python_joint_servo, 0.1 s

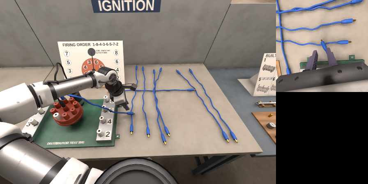R joints -74 105 101 120 -110 -60 -138, 654 47 94, 4 -29 -96, -99 -15 0, 28. Torso joints 662. Base. Head -2 47. Camera 250 -2 633, 68 -2 -73, -3 -100 0
arm.servo_j([-1.284, 1.828, 1.763, 2.096, -1.912, -1.056, -2.404])
arm.gripper.move(0.028)
torso.move(0.662)
base.move(0.000, 0.000, 0.000)
head.move(-0.029, 0.821)

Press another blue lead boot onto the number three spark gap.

arm.servo_j([-1.282, 1.835, 1.772, 2.118, -1.879, -1.031, -2.439])
